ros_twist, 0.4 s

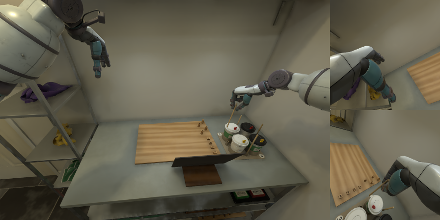R 720 -500 311, 9 4 -99, 84 53 10, 0, tips 21 45 153, 25 67 154, 9 56 79. L 742 196 561, 0 0 -100, -100 0 0, 119, tips 22 14 152, 30 -130 154, 6 -130 154. Base. Camera 137 -11 748, 81 -10 -58, -12 -99 0

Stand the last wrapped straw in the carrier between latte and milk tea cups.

right_twist: {linear: {x: -0.064, y: -0.046, z: -0.010}, angular: {x: 0.01, y: 0.01, z: 0.26}}
right_gripper: {position: 0.000}
right_thumb: {thumb_x: 0.000, thumb_y: 0.000, thumb_z: 0.000}
right_index: {index_x: 0.000, index_y: 0.000, index_z: 0.000}
right_middle: {middle_x: 0.000, middle_y: 0.000, middle_z: 0.000}
left_twist: {linear: {x: 0.000, y: 0.000, z: 0.000}, angular: {x: 0.00, y: 0.00, z: 0.00}}
left_gripper: {position: 0.119}
left_thumb: {thumb_x: 0.000, thumb_y: 0.000, thumb_z: 0.000}
left_index: {index_x: 0.000, index_y: 0.000, index_z: 0.000}
left_middle: {middle_x: 0.000, middle_y: 0.000, middle_z: 0.000}
cmd_vel: {linear: {x: 0.000, y: 0.000}, angular: {z: 0.000}}
